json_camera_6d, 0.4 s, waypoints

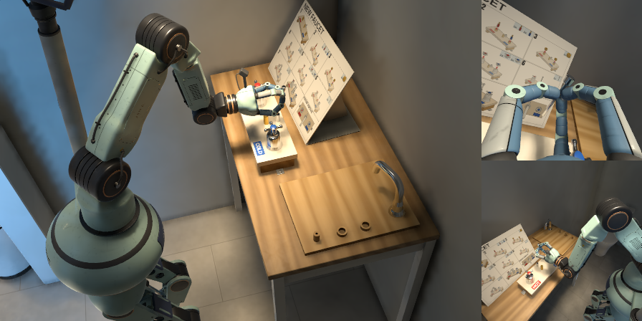R 134 -199 1654, 98 -17 6, 17 74 -65, 2, tips 0 -12 132, 6 4 133, -7 4 133. Base. Camera 1323, -9 -66 -75
{"arm": {"position": [0.134, -0.199, 1.654], "rotation": [-0.066, -0.649, -0.758, 0.173, 0.741, -0.649], "gripper": 0.002, "thumb": [0.000, -0.012, 0.132], "index": [0.006, 0.004, 0.133], "middle": [-0.007, 0.004, 0.133]}, "base": [0.000, 0.000, 0.000]}

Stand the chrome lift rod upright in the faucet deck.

{"arm": {"position": [0.121, -0.197, 1.706], "rotation": [-0.110, -0.673, -0.732, 0.279, 0.685, -0.672], "gripper": 0.000, "thumb": [0.000, -0.009, 0.131], "index": [0.002, 0.001, 0.130], "middle": [-0.002, 0.001, 0.130]}, "base": [0.000, 0.000, 0.000]}
